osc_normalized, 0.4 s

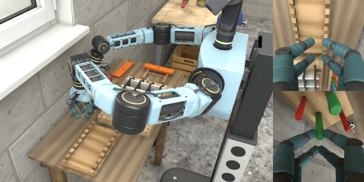R 624 39 63, 24 30 -92, -78 62 0, 10, tips 19 -10 130, 19 15 130, -19 5 130, -19 -5 130. L 483 290 139, 0 -1 -100, 100 0 0, 13, tips 19 15 131, 19 -15 131, -19 -15 131, -19 14 131. Base. Camera 38 969 836, 27 -76 -59, -93 -36 4

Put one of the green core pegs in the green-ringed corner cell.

[-0.065, 0.001, 0.425, 0.001, 0.000, 0.086, 1.00, 0.000, 0.000, 0.000, 0.000, 0.000, 0.000, 0.000, 0.000, 0.000, 0.000, 0.000, 0.000, 0.000, 0.000, 0.000, 0.000, 0.000, 0.000, 0.77, 0.000, 0.000, 0.000, 0.000, 0.000, 0.000, 0.000, 0.000, 0.000, 0.000, 0.000, 0.000, 0.000, 0.000, 0.000]
